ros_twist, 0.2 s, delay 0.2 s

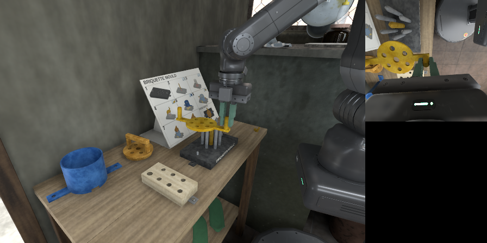R 414 67 180, -1 1 -100, -99 16 1, 15. Camera 332 614 418, 36 -84 -41, -92 -39 0

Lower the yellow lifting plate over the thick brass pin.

twist: {linear: {x: -0.027, y: -0.136, z: 0.012}, angular: {x: -0.02, y: -0.01, z: -0.16}}
gripper: {position: 0.000}
